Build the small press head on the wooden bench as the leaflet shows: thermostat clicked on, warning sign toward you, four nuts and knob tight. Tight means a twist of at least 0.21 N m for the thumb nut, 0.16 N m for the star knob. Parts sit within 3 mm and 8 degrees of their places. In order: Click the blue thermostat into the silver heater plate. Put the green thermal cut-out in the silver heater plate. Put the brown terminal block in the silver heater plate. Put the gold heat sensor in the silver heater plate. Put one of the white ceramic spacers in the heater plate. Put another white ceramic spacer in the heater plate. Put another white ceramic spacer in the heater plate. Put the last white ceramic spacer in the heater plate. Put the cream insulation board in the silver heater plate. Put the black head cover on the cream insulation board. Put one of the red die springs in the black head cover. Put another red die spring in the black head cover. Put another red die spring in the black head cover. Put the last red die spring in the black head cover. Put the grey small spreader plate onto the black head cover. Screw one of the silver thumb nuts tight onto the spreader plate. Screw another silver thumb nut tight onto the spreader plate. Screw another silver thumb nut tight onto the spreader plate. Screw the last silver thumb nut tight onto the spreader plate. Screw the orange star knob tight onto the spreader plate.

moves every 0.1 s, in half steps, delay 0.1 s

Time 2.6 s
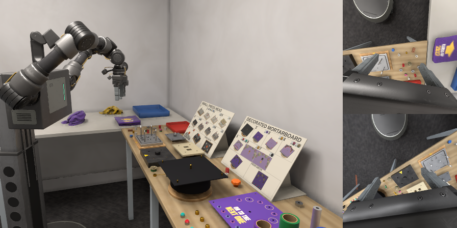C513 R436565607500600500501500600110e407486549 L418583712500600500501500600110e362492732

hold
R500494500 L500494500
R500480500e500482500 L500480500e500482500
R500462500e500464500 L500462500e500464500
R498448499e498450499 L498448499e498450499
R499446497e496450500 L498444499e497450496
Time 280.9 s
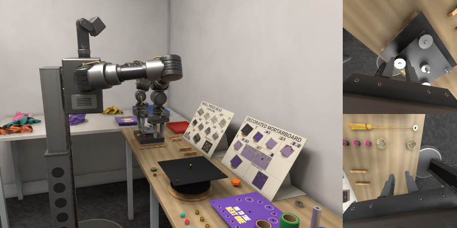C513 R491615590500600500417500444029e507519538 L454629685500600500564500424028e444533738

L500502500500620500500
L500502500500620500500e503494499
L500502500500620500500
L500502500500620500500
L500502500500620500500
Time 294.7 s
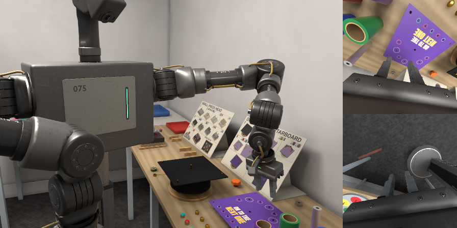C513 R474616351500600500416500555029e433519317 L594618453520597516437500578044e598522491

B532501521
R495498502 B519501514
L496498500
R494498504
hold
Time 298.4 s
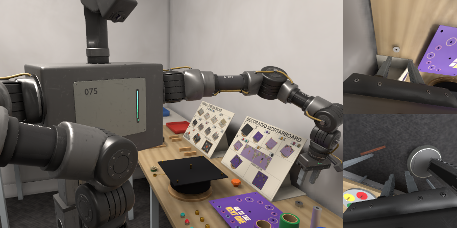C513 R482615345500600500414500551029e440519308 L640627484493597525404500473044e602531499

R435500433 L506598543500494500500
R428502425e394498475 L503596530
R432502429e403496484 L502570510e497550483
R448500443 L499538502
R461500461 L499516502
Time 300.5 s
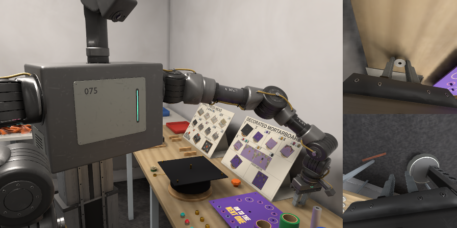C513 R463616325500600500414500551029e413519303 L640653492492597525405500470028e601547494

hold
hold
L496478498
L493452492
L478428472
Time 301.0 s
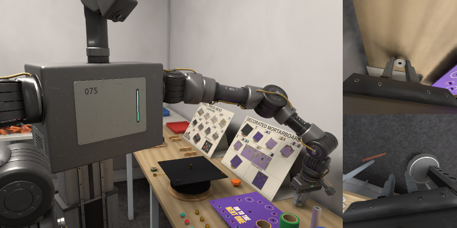C513 R463616325500600500414500551029e413519303 L640649491493597525405501470028e601544496

L460418449499500502500
L443416430
L435422419
L431430413e503454486
L430436410e507448468
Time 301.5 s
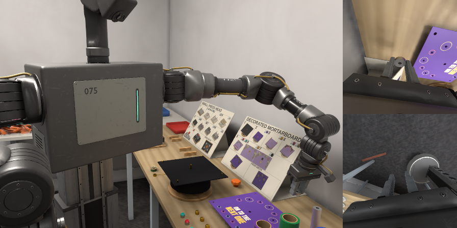C513 R463616325500600500414500551029e413519303 L627630475493597524405501470028e602532500

L431442413e507448459
L436448422e505454458
L448462439e502458459
L464474456
L480488477
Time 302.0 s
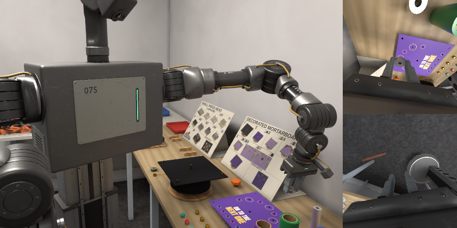C513 R463616325500600500414500551029e413519303 L613618458493597525405500470028e602522491

hold
L500500500
hold
hold
B498500498
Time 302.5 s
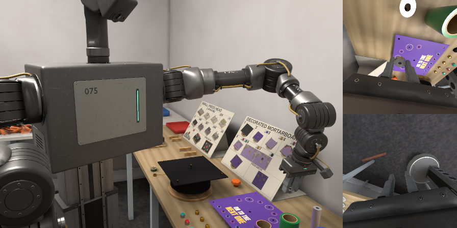C513 R463615325500600500414500551029e413519303 L612618457492597525405500470028e602521490

B490500494
B479500488
B467500485
B457500483
B448500477
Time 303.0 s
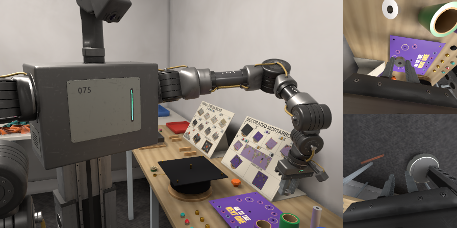C513 R447616334500600500418500557029e396519315 L605618455494596525403500476028e597521489

L498498504 B441501471
B435501466
R497500501 L496498498 B432501462
L498498499 B428501460
R496498503 B430501459
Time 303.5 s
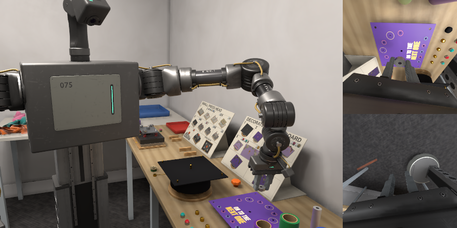C513 R412616362500600500426500567029e359519350 L584618461497597526401500489028e581521496

B431501459
B437501461
B442501464
B449500468
B459500473
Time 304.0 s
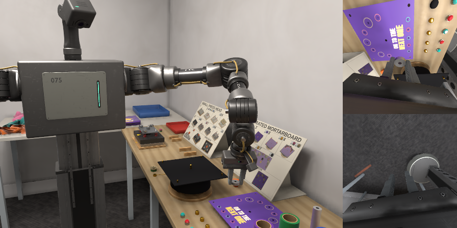C513 R381616393500600500435500576029e327519388 L565618469500597526400500502028e566521504

B470500479
B481500485
R505502494 L504504497 B491499494
B491499498
B481499499
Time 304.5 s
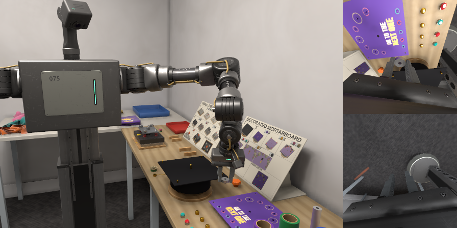C513 R373616403500600500438500579029e319519400 L560618472501597526400500506028e562521507

B466499499
R494494513 L495492511 B453499499
B443500498
B438500497
B435500498
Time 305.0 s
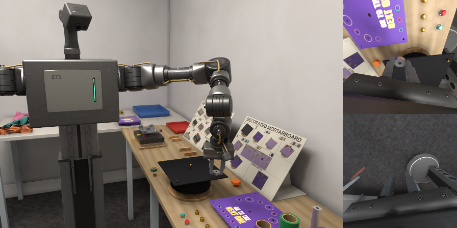C513 R365615426500600500439500579029e311519423 L551617495501597526400500507028e554521529

B435500500
B438500500
B447500500
B457500500
B469500500
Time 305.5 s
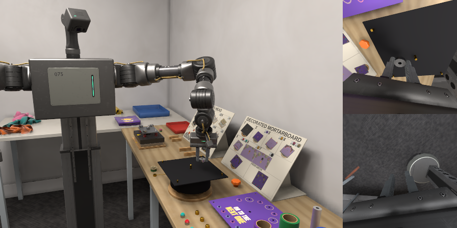C513 R355615454500600500438500579029e301519450 L541617523502597525400500506028e544521557

B483500500
B495500502
B500500506
B501500513
B500500520
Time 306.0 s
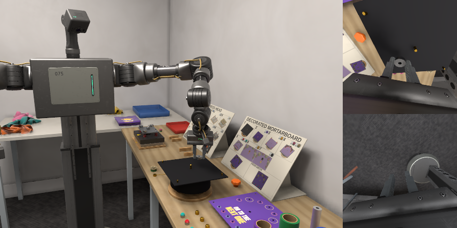C513 R355616456500600500438500578029e301519453 L541618527501597526400500505028e543521562

B500500525
R501498503 B500500530
R503500499 L502500501 B500500536
B500500542
B501500546
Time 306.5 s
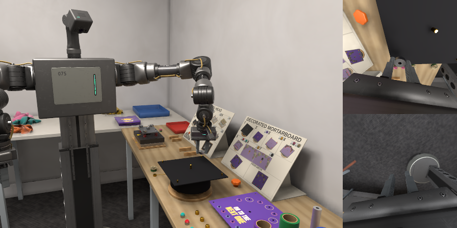C513 R370616454500600500429500571029e316519445 L546618546498597526400500494028e544521581

L498500504 B500500552
B500500557
B500500561
R502500501 B500500566
L502500501 B500500570
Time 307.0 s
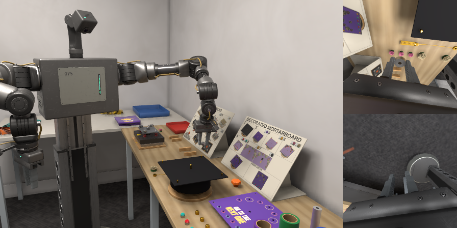C513 R396616454500600500416500555029e346519433 L550618580493597525403500474028e541521613

B500500574
B500500576
B500500580
B500500582
B500500585
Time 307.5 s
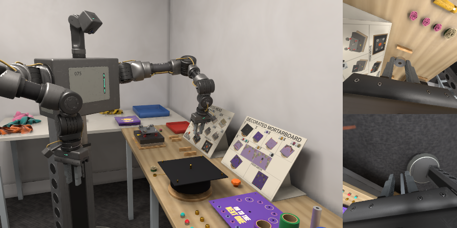C513 R431616462500600500405500530029e388519428 L544618625486597522414500448028e527521655

B500500588
B500500590
B500500591
L497498501 B500500591
L497498501 B500499591
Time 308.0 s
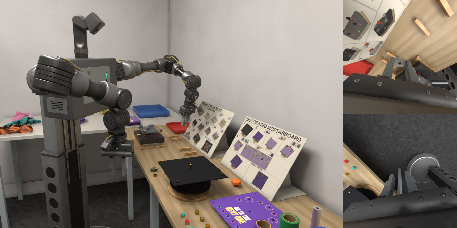C513 R466616482500600500400500498029e436519437 L523618672480597517435500424028e497521695

B500499593
B500499592
B500499590
B500499590
B500499588
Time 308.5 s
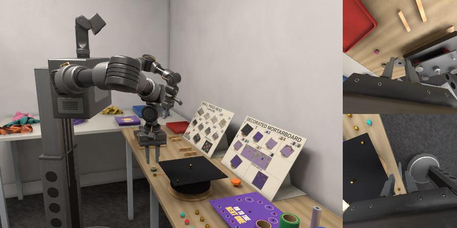C513 R494616513500600500406500467029e479519460 L486618712476597509462500407028e454521725

B500499587
B501499584
B501499581
B500499577
B500499575
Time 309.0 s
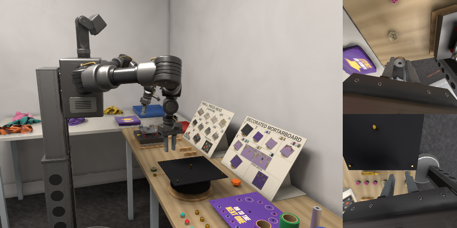C513 R509616547500600500420500441029e510519493 L444618735474597502491500400028e410521739

B500499571
B501499566
L503500499 B501499561
B501499558
R501500498 B500499553
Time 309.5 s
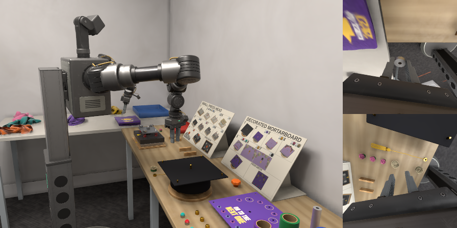C513 R514616577500600500436500424029e527519525 L407618745474597496514500401028e373521740

B500499547
B500499541
L501498498 B501499536
B501499530
B501499524
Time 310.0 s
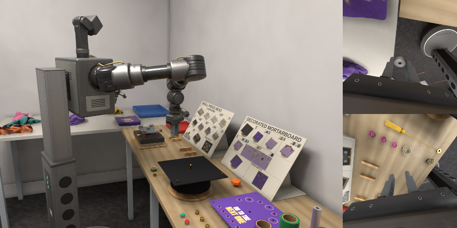C513 R513615595500600500447500415029e534519545 L384618746475597492528500404028e350521737

B500499519
R499500497 L501498498 B500499513
R500500496 L501498498 B500499507
hold
hold
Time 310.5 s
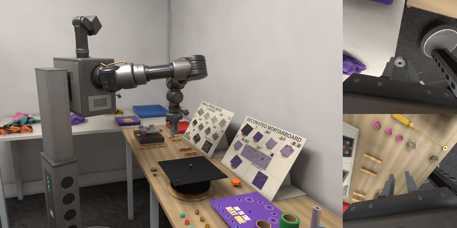C513 R512615600500600500451500413029e536519551 L377618746476597491532500405028e344521735

hold
hold
hold
L501500498 B500500500
L515498487
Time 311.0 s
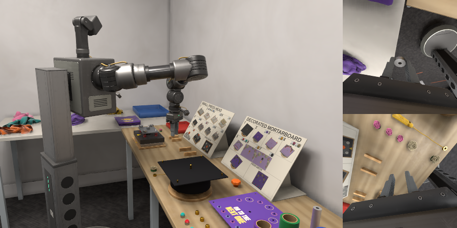C513 R512616600500600500451500413029e536519551 L377618746476597491532500405028e344521736

L533494474
L556492458e546486502
L572492444e569478500
L590492430e583478498
L599492424500498500500
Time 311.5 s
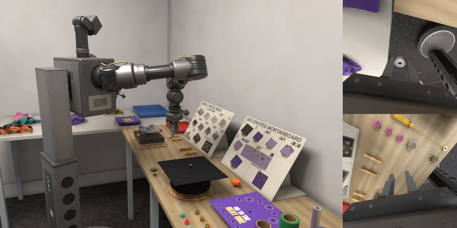C513 R512616600500600500451500413029e536519551 L391616735475597492532500405028e357518736

L610490416
L614492411
L615494409e620490474
L615494409e626478461
L618494408498498499500e628484451
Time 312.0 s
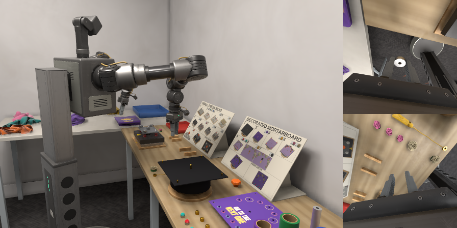C513 R512616600500600500451500413029e536519551 L419615713475597492533500406028e385516730

L617496410
L620498409
L614500411
L615500409501498498500
L617500410
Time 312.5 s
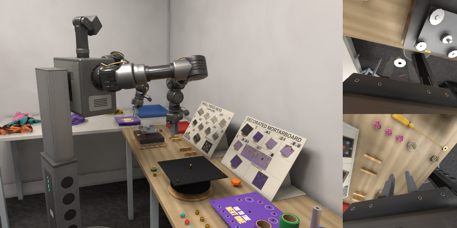C513 R512616600500600500451500413029e536519551 L448614691475596491534500406028e414518715

L617500410
L614502411e600498386
L605506418e587496385
L590508430
L567516448
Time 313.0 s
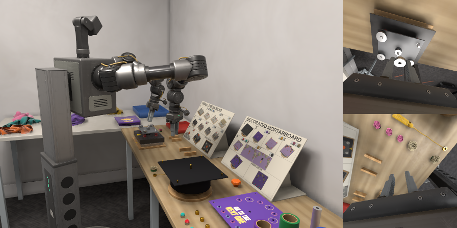C513 R513616600500600500451500413029e536519551 L474615670475597491535500406028e436520688

L546526465
L526536484
L512540493
L504528497500498500500
hold
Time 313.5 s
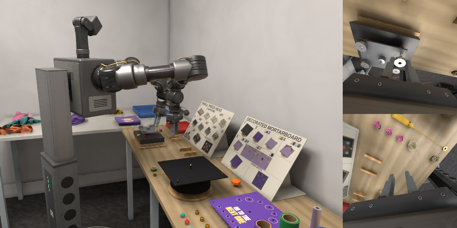C513 R512616600500600500451500413029e536519551 L481623665476597491535500406028e442527678

hold
hold
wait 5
L500500500
L500504500
L500508500
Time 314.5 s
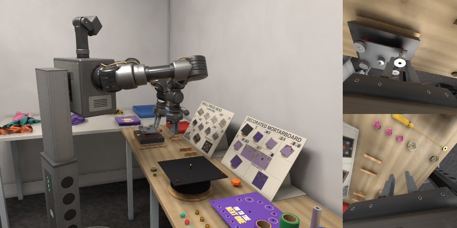C513 R512616600500600500451500413029e536519551 L481623665476597491535500407028e442528678

L500510500
L500510500
L498510499
L498510499
L500510500
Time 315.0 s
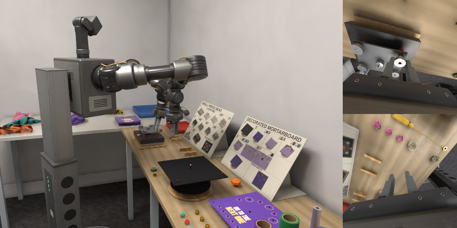C513 R512616600500600500451500413029e536519551 L481626665476597491535500406028e442530678

L500510500
L500510500
L500508500
hold
hold
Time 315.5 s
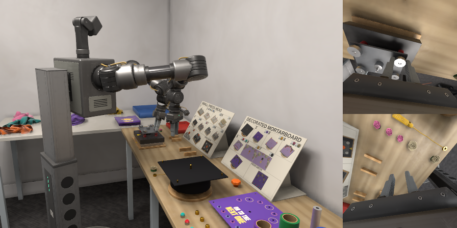C513 R512616600500600500451500413029e536519551 L481628665476597491535500406028e442531677

L500502500500500500515
L500502500500500500512
hold
hold
L499500502503500495500
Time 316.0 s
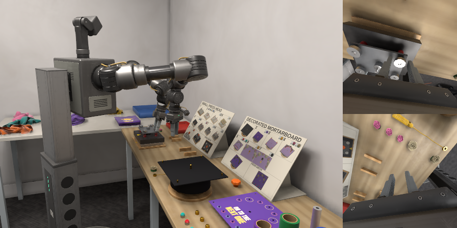C513 R512616600500600500451500413029e536519551 L481628665476597491535500406040e442531677

L499500502506500487500
L502500501508500479500
L502500501510500476500
L502500501508500475500
L502500501510500476500
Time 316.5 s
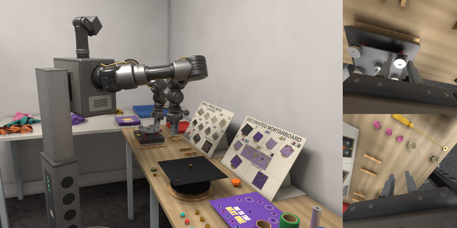C513 R512616600500600500451500413029e536519551 L482628665491600497535500406040e438528687

L503500499507488481500
L501500498505470489500
L500500500502444496500
L500500500500424500500
L500500500500410500500
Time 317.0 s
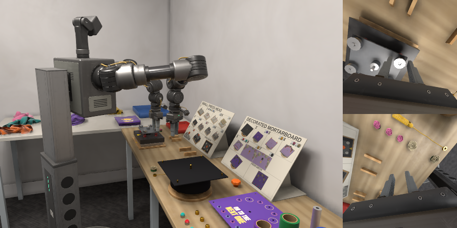C513 R512616600500600500451500413029e536519551 L482628665500600500564500423040e435530692

L499500502500404500500
L497500501500404500500
L498500499500402500500e499510502
L498500499500402500500e503500499
L500500500500402500500e504492497
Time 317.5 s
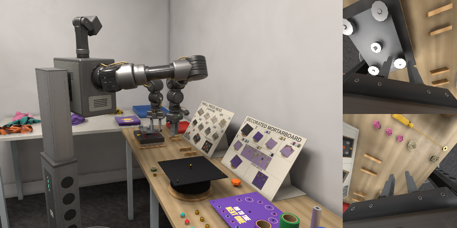C513 R512616600500600500451500413029e536519551 L482628665500600500600500495040e434534693

L501500498500402500500
L500500500500402500500e503502499
L500500500500402500500
L499500502500402500500e498492499
L498500499500402500500
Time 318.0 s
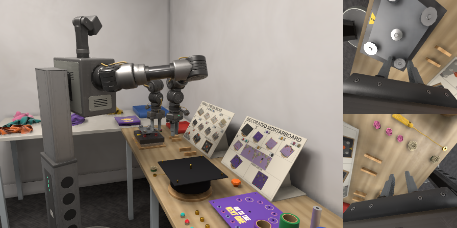C513 R512616600500600500451500413029e536519551 L482629665500600500571500571040e434535693

L498498499500402500500e503492499
L499500497500404500500
L500500500500408500500e504492497
L500500500500420500500
L499498502500440500500
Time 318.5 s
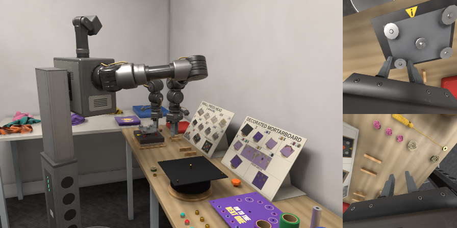C513 R512616600500600500451500413029e536519551 L482628665500600500499500600040e434534693

L500500500500464500483
L499500502500484500500
hold
hold
L500500500500500500492
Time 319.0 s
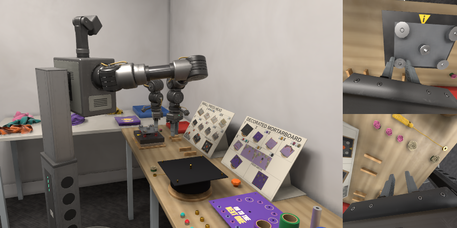C513 R512616600500600500451500413029e536519551 L482628665500600500482500598028e434536693

hold
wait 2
L500500500500546500500e504482495
L500500500500592500500
L498500499500616500500
L498500499500618500500e506468492
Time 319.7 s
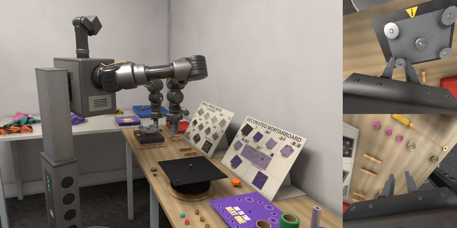C513 R512616600500600500451500413029e536519551 L482628665500600500530500595028e435532692

L498500499500620500500
L500500500500620500500
L500500500500618500500e508468484
L500500500500620500500e506476487
L500500500500618500500e503490495
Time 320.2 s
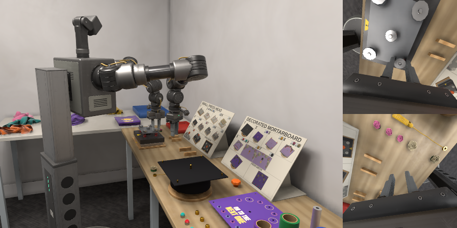C513 R512616600500600500451500413029e536519551 L482629665500600500597500524028e436524689

L500500500500620500500e501498498
L500500500500620500500e499502502
L500500500500620500500
L500500500500618500500e500500500
L500500500500620500500e498502504
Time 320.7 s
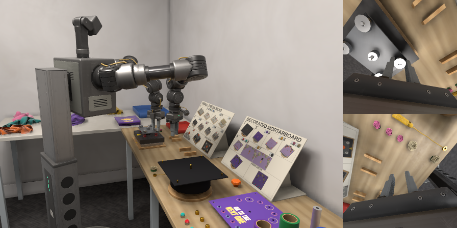C513 R512616600500600500451500413029e536519551 L482629665500600500572500430028e437524688

L500500500500620500500e498502504
L500500500500620500500e500498500
L500500500500620500500e500498500
L500500500500620500500e499500502
L500500500500620500500e499500502
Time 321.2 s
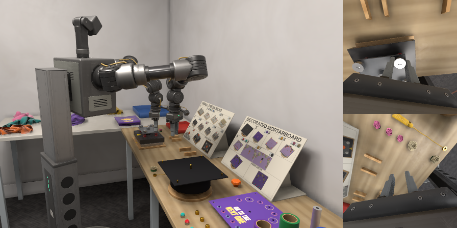C513 R512616600500600500451500413029e536519551 L482629665500600500478500402028e436524689

L500500500500620500500e500498500
L500500500500618500500e500498500
L501500498500618500500e500500500
L501500498500618500500e499500502
L501500498500612500514e500498500
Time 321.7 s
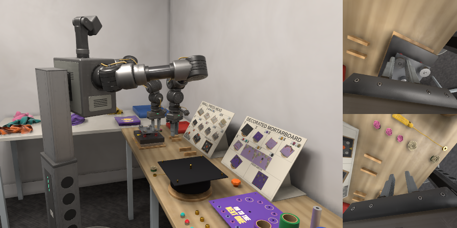C513 R512616600500600500451500413029e536519551 L482629665500600500405500467028e437524689

L501500498500574500510
hold
L500500500500506500500
hold
hold
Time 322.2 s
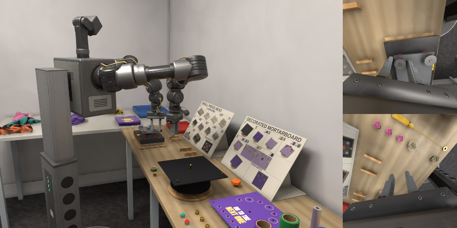C513 R512616600500600500451500413029e536519551 L482629665500600500400500500038e437523688

L497500501
L498500499500492500500
L500500500500456500500
L500500500500414500500
L499500502500388500500
